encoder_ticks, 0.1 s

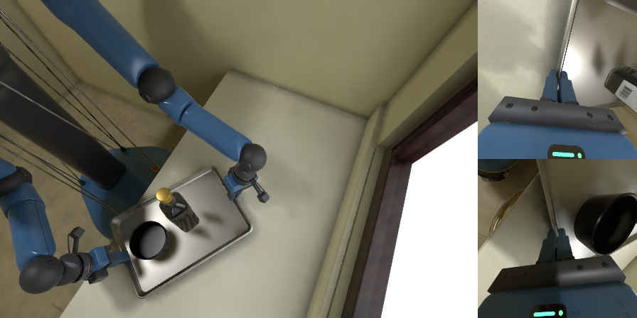R joints 22 -6 112 24 -100 17, 426 -255 36, 23 34 -91, 50 76 41, 9. L joints -9 46 38 16 -91 155, 635 67 36, -16 -25 -96, -52 -80 30, 9. Torso joints 614. Camera 766 -146 828, -19 39 -90, 90 44 0
2293,1984,3325,2324,906,2245,9,1946,2569,2478,2226,1017,3815,9,614

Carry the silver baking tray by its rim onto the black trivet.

2293,1985,3324,2329,910,2244,0,1944,2569,2478,2229,1018,3816,0,614
